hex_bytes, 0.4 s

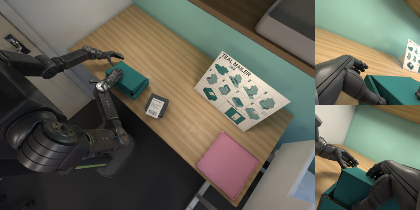R -266 835 507, -6 87 49, 56 -38 74, 68, tips 13 -3 104, 17 76 105, 3 80 105, -10 81 102, -23 75 92. L -265 860 629, 71 37 -60, -64 0 -77, 76, tips 19 4 105, 18 -85 106, 4 -85 105, -11 -85 102, -23 -85 87. Base. Camera 1736, 1 94 34, 100 -1 0

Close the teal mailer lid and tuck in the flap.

7F87F580D85D7F381F5398008008008008008007F880D7FB7FA80E7FC8008008008008008008008008003D2800800800800800800800800800800800800800800800800800800
